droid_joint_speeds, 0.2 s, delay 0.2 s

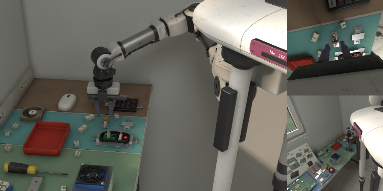R joints 31 103 -105 110 -82 72 -62, 671 178 49, -1 0 -100, -65 -76 0, 35. Torso joints 626. Base. Camera -424 853 901, 67 -53 -52, -61 -79 1

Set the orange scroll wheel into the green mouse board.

[-0.03, -0.08, -0.11, -0.03, -0.10, -0.08, 0.14, 0.68, 0.000, 0.000, 0.000, 0.00]
